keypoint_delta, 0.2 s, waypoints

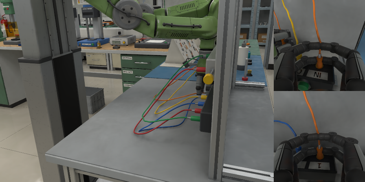R 249 357 913, -2 100 -8, 40 9 91, 0, tips 19 -6 129, 18 4 129, -18 12 129, -18 -11 129. L 311 272 1064, -7 98 -16, 38 17 91, 0, tips 18 6 128, 18 -4 128, -18 -10 128, -18 12 128. Base. Camera 395, -2 33 94, 100 5 0

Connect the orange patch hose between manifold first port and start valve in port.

R500501501498500500498500500t499516488i500475479m500474482r500527481 L500500500499501500499501500t500484488i500524479m500525481r500474480
